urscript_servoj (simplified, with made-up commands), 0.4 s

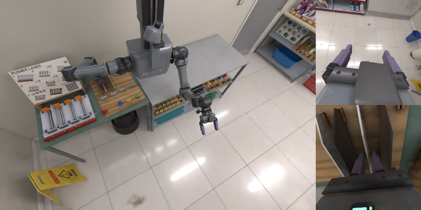R joints -27 95 -127 124 65 -10 -129, -198 -461 906, 0 0 -100, 20 -98 0, 24. L joints 33 2 -9 105 21 -86 -11, 674 219 1147, 78 0 -62, 0 -100 0, 94. Torso joints 458. Base. Camera 851 -274 2075, -46 20 -87, 34 94 4
right: servoj([-0.4643, 1.6652, -2.2128, 2.1606, 1.1327, -0.1774, -2.2589])
right: rq_move(190)
left: servoj([0.5767, 0.0306, -0.1644, 1.8357, 0.3650, -1.5080, -0.2000])
left: rq_move(0)
set_torso([0.458])
set_base([0.000, 0.000, 0.0000])

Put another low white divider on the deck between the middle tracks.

right: servoj([-0.4629, 1.6635, -2.2102, 2.1587, 1.1294, -0.1806, -2.2572])
right: rq_move(255)
